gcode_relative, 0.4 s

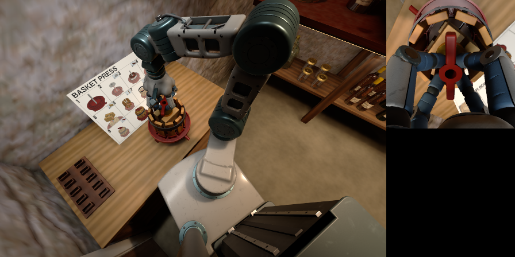R 397 22 211, 0 0 -100, 98 20 0, 26, tips 0 -22 156, 22 0 156, 0 23 156, -23 0 157. Base. Camera -5 129 738, 40 -25 -88, -52 -85 0

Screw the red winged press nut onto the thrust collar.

G91 G1 X-0.3 Y-0.8 Z0.1 A-0.1 B0.0 C-45.2 S11.4
M100 (middle) -1.0 -1.2 -0.1
M100 (ring) 1.1 0.0 -1.0
